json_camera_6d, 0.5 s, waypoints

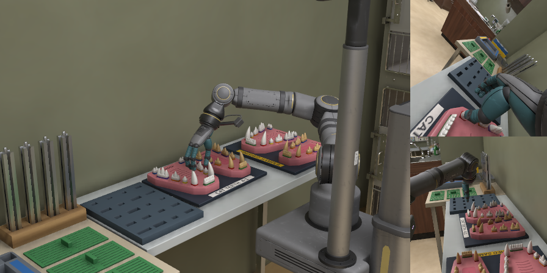R -17 82 1797, -2 95 31, -70 21 -69, 40, tips 13 13 104, 18 66 106, 3 65 106. Base. Camera 1605, 0 -94 -34
{"arm": {"position": [-0.017, 0.082, 1.797], "rotation": [0.718, 0.229, -0.657, -0.696, 0.210, -0.687], "gripper": 0.040, "thumb": [0.013, 0.013, 0.104], "index": [0.018, 0.066, 0.106], "middle": [0.003, 0.065, 0.106]}, "base": [0.000, 0.000, 0.000]}

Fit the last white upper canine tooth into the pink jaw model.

{"arm": {"position": [0.019, 0.027, 1.740], "rotation": [0.719, 0.225, -0.658, -0.695, 0.212, -0.687], "gripper": 0.041, "thumb": [0.013, 0.012, 0.104], "index": [0.018, 0.065, 0.106], "middle": [0.003, 0.065, 0.105]}, "base": [0.000, 0.000, 0.000]}
